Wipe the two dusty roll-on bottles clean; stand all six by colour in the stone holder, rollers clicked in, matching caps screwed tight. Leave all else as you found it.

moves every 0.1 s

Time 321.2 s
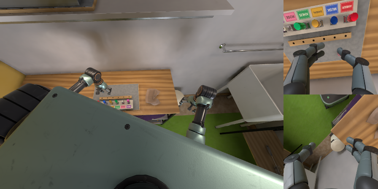C564 R584675310500600500424500565080t500451646i512548646m488548646e555626236 L423682345500600500400500505032t500525645i512476647m488476647e391606274 E522564

L489501522500448500500
L489501522501447500500
L489501522501447500500
L488500522500447500500
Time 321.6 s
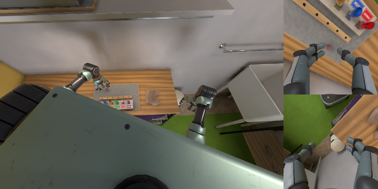C564 R584675310500600500424500565080t500451646i512548646m488548646e555626236 L418682355500600500426500433032t500525645i512476647m488476647e394607280 E522564

L489503522500447500500
L489509521500450500500
L492524515500464501500
L496537507501482501500
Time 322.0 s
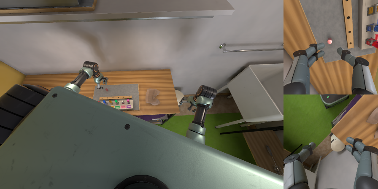C564 R584675310500600500424500565080t500451646i512548646m488548646e555626236 L414689363500600499478499402032t500525645i512476647m488476647e400609287 E522564

L500537501
L500528499501499500500
L500516499
hold
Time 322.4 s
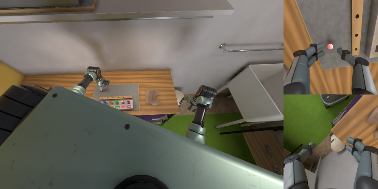C564 R584675310500600500424500565080t500451646i512548646m488548646e555626236 L414699363500600500481500402032t500525645i512476647m488476647e407613289 E522564

hold
hold
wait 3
L500507499
L500513499
